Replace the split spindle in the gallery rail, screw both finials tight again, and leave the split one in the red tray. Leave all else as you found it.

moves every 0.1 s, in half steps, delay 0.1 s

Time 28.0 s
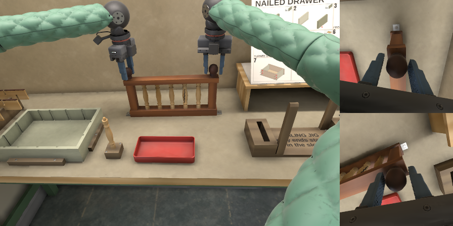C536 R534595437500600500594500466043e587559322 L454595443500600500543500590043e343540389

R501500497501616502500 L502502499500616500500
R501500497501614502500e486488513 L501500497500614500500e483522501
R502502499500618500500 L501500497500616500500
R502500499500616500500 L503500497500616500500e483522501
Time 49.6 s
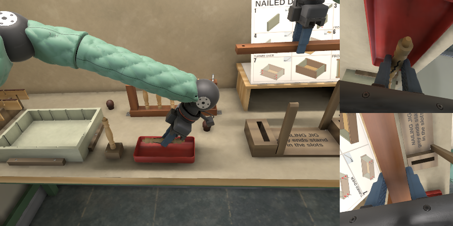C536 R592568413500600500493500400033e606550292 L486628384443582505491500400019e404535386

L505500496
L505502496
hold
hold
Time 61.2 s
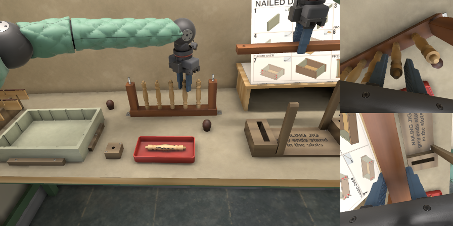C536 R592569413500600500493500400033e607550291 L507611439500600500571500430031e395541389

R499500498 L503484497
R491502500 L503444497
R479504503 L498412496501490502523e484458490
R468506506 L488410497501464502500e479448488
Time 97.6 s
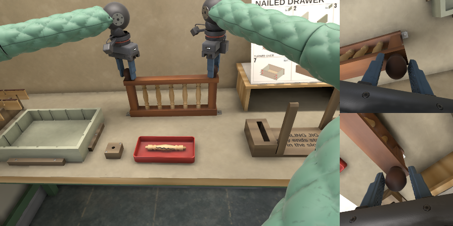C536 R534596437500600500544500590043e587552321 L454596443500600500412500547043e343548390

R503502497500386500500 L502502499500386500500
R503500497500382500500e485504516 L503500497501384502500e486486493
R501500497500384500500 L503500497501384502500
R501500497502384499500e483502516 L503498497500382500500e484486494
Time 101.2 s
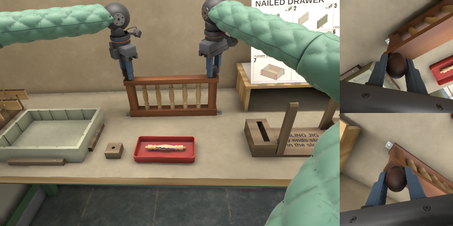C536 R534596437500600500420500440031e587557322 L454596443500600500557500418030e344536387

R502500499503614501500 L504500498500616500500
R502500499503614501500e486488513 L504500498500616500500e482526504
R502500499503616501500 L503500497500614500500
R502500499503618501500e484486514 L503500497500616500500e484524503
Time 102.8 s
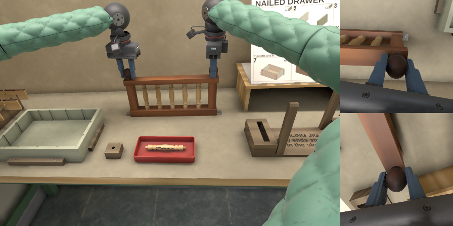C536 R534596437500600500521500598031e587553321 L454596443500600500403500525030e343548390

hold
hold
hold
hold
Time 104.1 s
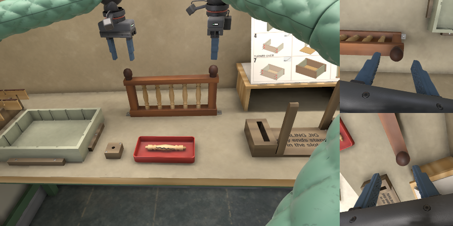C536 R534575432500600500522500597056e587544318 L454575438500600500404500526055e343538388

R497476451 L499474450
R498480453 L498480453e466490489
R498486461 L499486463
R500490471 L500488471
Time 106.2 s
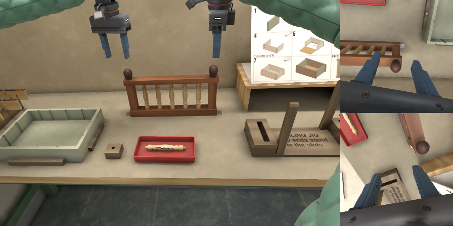C536 R533569419500600500522500597056e593542309 L453569425500600500404500526055e339534385

done
